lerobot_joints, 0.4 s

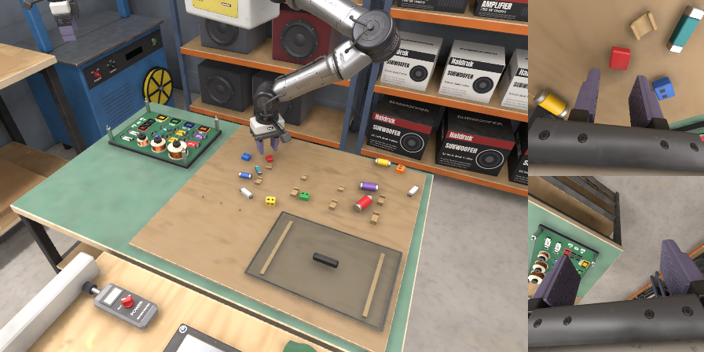R joints 87 73 -86 121 -90 91 -97, 420 -360 298, 0 1 -100, -57 -82 -1, 94. L joints 61 77 -110 129 51 -60 122, 274 359 48, 0 0 -100, 85 -53 0, 36. Torso joints 510. Base. Camera 1029 918 744, -60 -46 -66, -60 80 0
{"right_j1.pos": 87.3, "right_j2.pos": 72.9, "right_j3.pos": -86.4, "right_j4.pos": 121.2, "right_j5.pos": -90.0, "right_j6.pos": 91.0, "right_j7.pos": -97.3, "right_grip.pos": 100, "left_j1.pos": 61.3, "left_j2.pos": 76.7, "left_j3.pos": -110.0, "left_j4.pos": 128.6, "left_j5.pos": 50.5, "left_j6.pos": -59.5, "left_j7.pos": 122.0, "left_grip.pos": 38, "t1.pos": 510.2, "forward.pos": 0.0, "left.pos": 0.0, "turn_left.pos": 0.0}

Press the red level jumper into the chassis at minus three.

{"right_j1.pos": 87.3, "right_j2.pos": 72.9, "right_j3.pos": -86.4, "right_j4.pos": 121.2, "right_j5.pos": -89.9, "right_j6.pos": 91.0, "right_j7.pos": -97.4, "right_grip.pos": 100, "left_j1.pos": 60.6, "left_j2.pos": 76.0, "left_j3.pos": -110.0, "left_j4.pos": 127.5, "left_j5.pos": 50.0, "left_j6.pos": -58.7, "left_j7.pos": 122.6, "left_grip.pos": 38, "t1.pos": 510.2, "forward.pos": 0.1, "left.pos": -0.2, "turn_left.pos": 0.0}
